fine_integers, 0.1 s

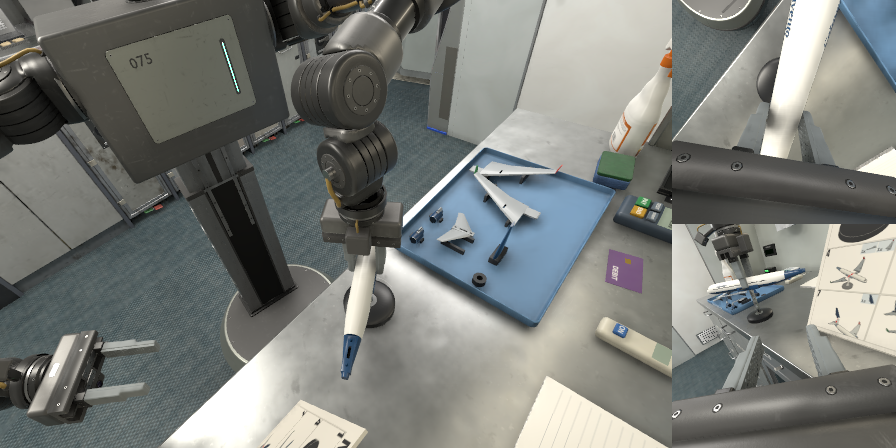R 461 -276 114, 47 88 -10, 88 -47 0, 50. L 527 74 124, 0 0 -100, 73 68 0, 34. Base. Camera 807 -120 574, -61 33 -72, 57 81 -11
46070,-27602,11378,-16554,-9932,-14894,5002,52746,7449,12436,12523,28764,25,3417,0,0,0

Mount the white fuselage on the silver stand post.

46248,-27603,11278,-16568,-9923,-14873,5002,52760,7435,10862,12556,28797,-99,5,-2,0,0
